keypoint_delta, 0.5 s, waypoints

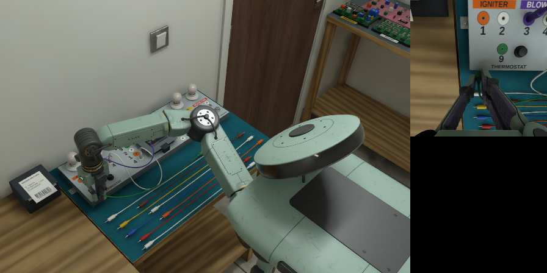R -301 1186 912, -1 100 1, 70 0 71, 11. Base. Camera 2112, 3 70 71, 100 -5 0

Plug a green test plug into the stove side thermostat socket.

R499433510504500503496500495 B500500500
